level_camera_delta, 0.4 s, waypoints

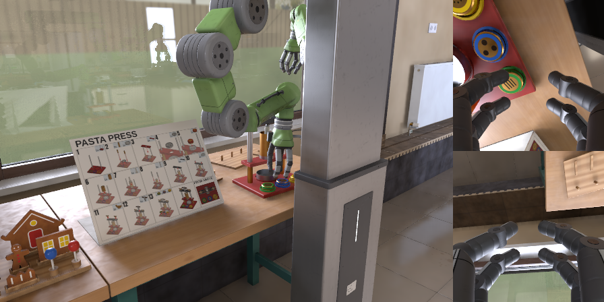R 301 125 1762, -13 97 20, -83 0 -55, 22, tips 18 -19 146, 18 19 147, -18 19 147, -18 -19 147. L 167 414 1152, -8 100 -1, 15 1 -99, 44, tips 18 30 147, 18 -30 147, -18 -30 146, -18 31 146. Base. Camera 509, -1 28 96, 100 2 0

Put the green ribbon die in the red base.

R500500500500500500501i500500500m500500500r500499500 L543467463497500513499t500501500i500500500m500500500r500500500 B500500500
